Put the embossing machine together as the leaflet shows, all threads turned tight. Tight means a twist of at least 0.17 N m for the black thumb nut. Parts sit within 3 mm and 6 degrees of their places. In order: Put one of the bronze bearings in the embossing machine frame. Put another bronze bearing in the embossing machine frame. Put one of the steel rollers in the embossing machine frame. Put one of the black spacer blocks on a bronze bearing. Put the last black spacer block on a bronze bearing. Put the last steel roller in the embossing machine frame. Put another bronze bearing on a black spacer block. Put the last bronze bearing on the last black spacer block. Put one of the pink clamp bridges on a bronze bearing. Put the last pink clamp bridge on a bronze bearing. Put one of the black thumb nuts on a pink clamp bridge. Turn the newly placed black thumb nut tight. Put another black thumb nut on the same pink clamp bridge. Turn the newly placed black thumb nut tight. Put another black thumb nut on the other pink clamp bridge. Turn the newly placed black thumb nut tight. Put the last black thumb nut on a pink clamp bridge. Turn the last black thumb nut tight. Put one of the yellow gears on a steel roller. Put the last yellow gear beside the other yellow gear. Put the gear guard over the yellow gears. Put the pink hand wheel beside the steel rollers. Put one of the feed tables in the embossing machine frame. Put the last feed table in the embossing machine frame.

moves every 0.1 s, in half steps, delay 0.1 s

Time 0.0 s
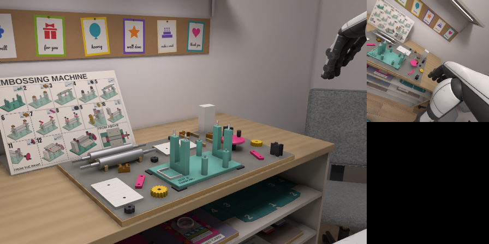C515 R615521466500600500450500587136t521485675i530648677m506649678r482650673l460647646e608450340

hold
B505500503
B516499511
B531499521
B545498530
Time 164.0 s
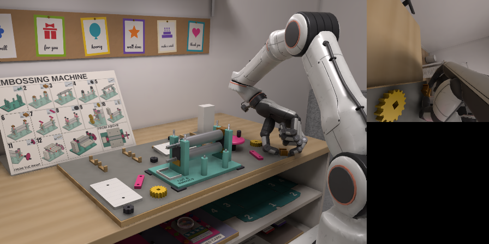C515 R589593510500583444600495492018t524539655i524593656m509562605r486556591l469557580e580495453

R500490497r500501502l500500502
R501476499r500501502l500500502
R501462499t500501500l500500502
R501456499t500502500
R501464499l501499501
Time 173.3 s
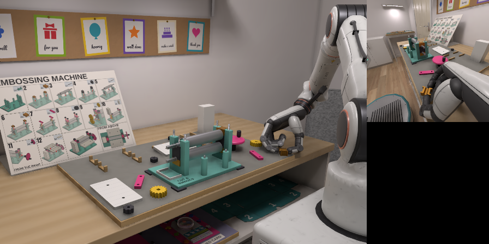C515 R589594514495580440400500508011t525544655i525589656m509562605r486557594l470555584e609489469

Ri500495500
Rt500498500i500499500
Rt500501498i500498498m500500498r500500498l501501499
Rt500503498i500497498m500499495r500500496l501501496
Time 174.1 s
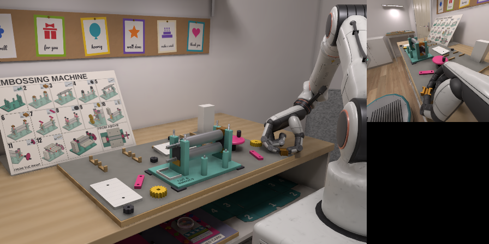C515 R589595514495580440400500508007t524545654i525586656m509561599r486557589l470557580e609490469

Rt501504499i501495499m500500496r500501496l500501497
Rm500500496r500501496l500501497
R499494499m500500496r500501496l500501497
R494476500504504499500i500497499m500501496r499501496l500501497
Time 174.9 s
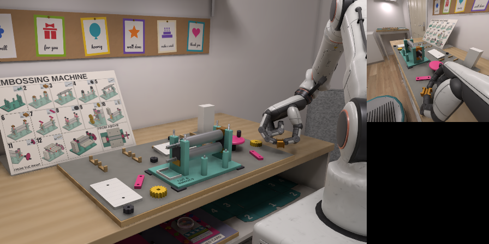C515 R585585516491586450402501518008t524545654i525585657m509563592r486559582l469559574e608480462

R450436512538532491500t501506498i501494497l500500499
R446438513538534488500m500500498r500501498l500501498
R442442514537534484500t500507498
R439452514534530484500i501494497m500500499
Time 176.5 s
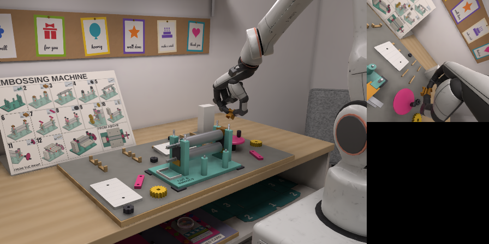C515 R547565532522596518435501576007t524546655i525585657m509564589r486561580l469560572e588450414

R484500504506506494500
R484502504506506494500
R484502504506506494500
R486504505504506493500
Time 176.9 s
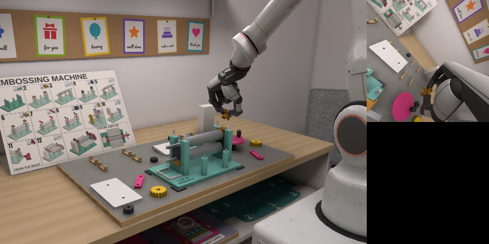C515 R543566533527594520439501579007t524546655i525585657m509564589r486561580l469560572e586451415

R483504505504508493500
R480506505506510492500
R474508508509510489500
R467514512510514485500
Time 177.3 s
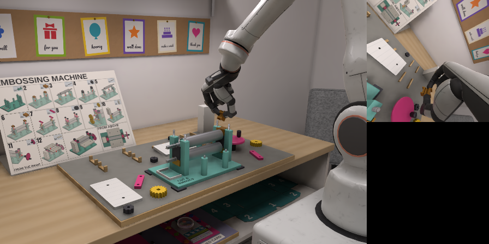C515 R539568535534592521444501583007t524546655i525585657m509564589r486561580l469560572e582452418

R459518518513518482500
R450528520515522475500
R446536522515524472500
R446542522515524469500
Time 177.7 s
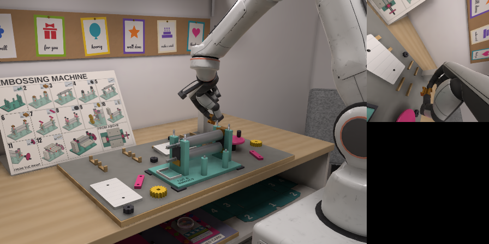C515 R530573539551583523457501590007t524546655i525585657m509564589r486561580l469560572e571457427

R449544522513526468500
R452544519511524471500
R456544517509522472500
R469542511506516477500
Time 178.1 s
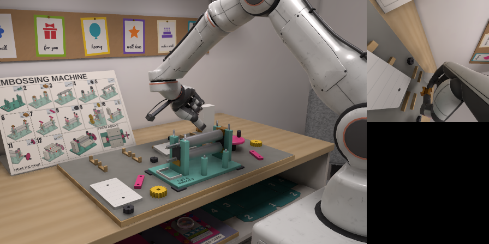C515 R520581544572567517476501597007t524546655i525585657m509564589r486561580l469560572e550473440

R483540505503510486500
R494524503
R500508500
hold
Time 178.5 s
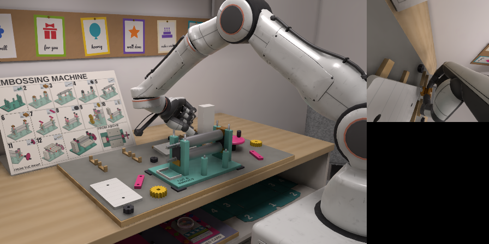C515 R517588545579560513483500599007t524546655i525585657m509564589r486561580l469560572e539488446

R503498500500500500500
R503498500
hold
hold
hold
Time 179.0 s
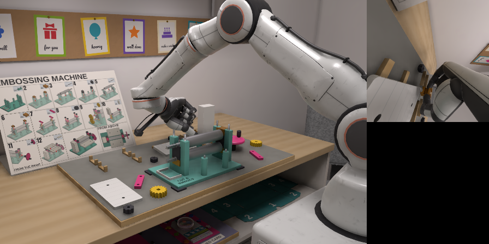C515 R517588545579560514483500599007t524546655i525585657m509564589r486561580l469560572e539488446

hold
R504498502
hold
hold
hold
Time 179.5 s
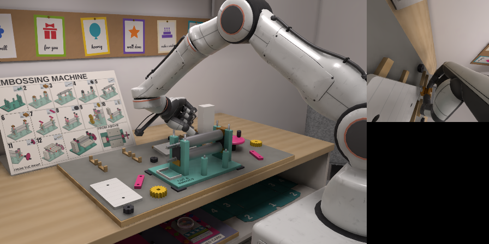C515 R517588546579560514483500599007t524546655i525585657m509564589r486561580l469560572e539488446

hold
R500500500504498499500
R500502500
R501504499503498500500
R503504500
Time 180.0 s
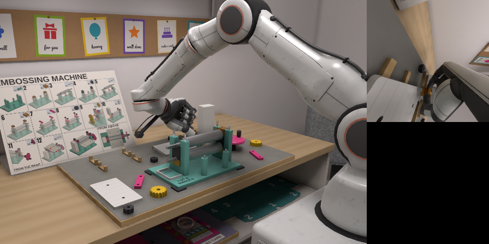C515 R517589546579559515482498598007t524546655i525585657m509564589r486561580l469560572e539488446

R501504499
R501504499
hold
hold
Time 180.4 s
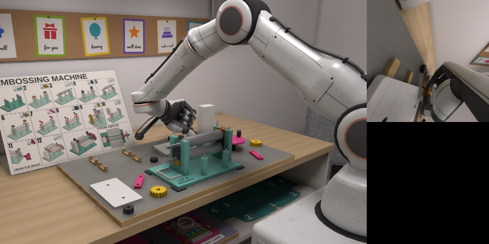C515 R517590546579559516481498598007t524546655i525585657m509564589r486561580l469560572e539489446

hold
Rt501504498i501496498
Rt500501500i500499500
Rt500499500i500501500
Rt500498500i500501500
Rt500498500i500502500
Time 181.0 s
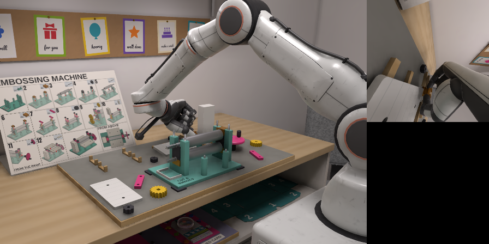C515 R517590546579559516481498598009t524545655i525586657m509564589r486561580l469560572e539489446

Rt500497500i500502500
Rt500495500i499507500m500499505r500499502l501498503
Rt500497500m500499508r500495505l500498504
Rt500499500i499504500m500499508r500497509l501497508
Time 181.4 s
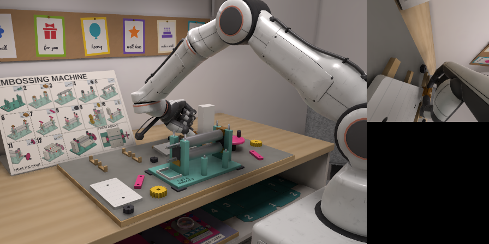C515 R517590546579559516481498598014t524541655i525589657m509563590r486561580l469559573e539489446

Rm500500509r500499505l500499505
Rm500499508r500500503
Rr500500503l501500502
Rl501500502
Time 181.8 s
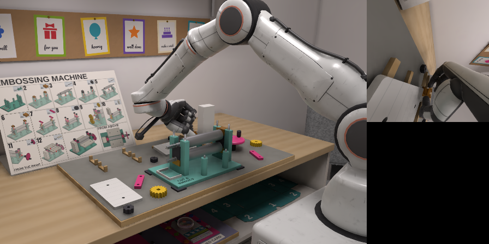C515 R517590546579559516481498598016t524540655i524593657m509562602r486558588l469557580e539489446

Rm499500501r500500503l501500502
R503490500r500500503l500500502
R503468500500500503500r500500503l500500502
R504452499498500513500l500499502
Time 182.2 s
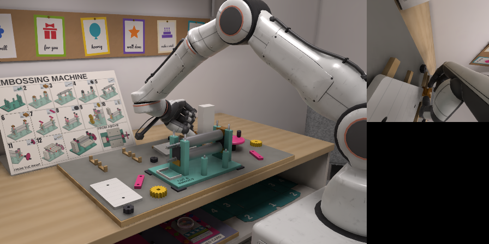C515 R517589546579559516481498598016t524540655i524593657m509561605r486557591l469557582e539488446

R506454500494500534500
R508464500490502551500m500500501l501499501
R511466500487500559500
R511470500487500562500
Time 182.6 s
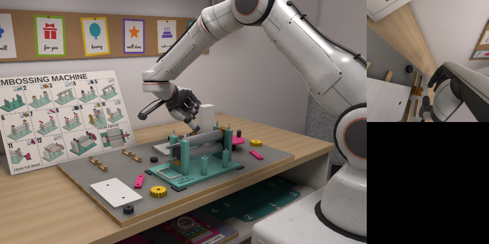C515 R517581546564576513482498598016t524540655i524593657m508561605r486557593l469556584e548476442

R513470502487500562500
R511472500489500558500
R508474500490500554500
R508480500491500548500
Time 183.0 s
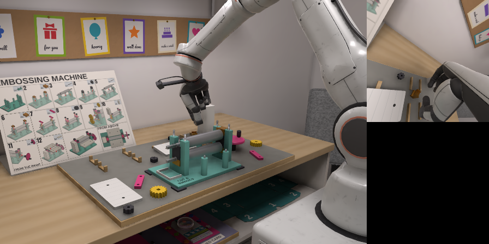C515 R517577546525597505482499598016t524540655i524593657m509561605r486557593l470555584e565464437

R506486500494500539500
R503488500494502534500
R501496499494502528500
R501502499495500524500
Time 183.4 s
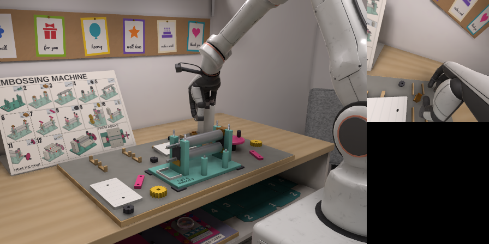C515 R516574545495600500483499599016t524540655i524593657m509561605r486557593l470555584e573459434

R503504497495500521500
R503504497498500518500
R503506497498500516500
R503504500495500515500
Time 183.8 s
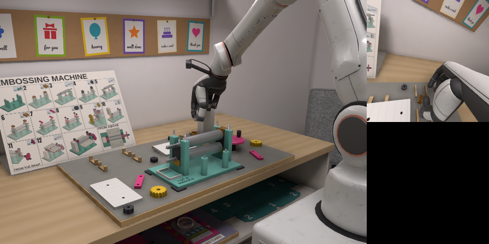C515 R515574545480598497483499599016t524540655i524593657m509561605r486557593l470555584e576459435

R504504499495500515500
R503504497498500516500
R503506497498500516500
R503504500497500517500
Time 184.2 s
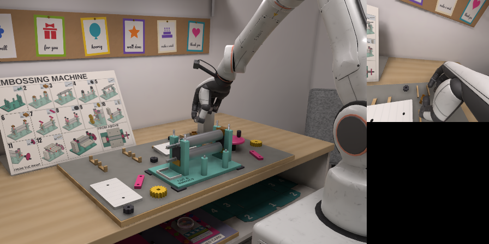C515 R515576545469595495483500599016t524540655i524593657m509561605r486557593l470555584e578459436

R503506500497500520500
R504506499495500521500
R503508497495500524500
R504510499495500530500
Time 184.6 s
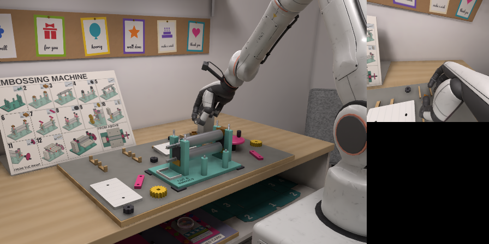C515 R515577545457590492483501599016t524540655i524593657m509561605r486557593l470555584e580460439

R506514500495500535500
R507518502495502535500
R506524500497502528500
R503524497498500518500
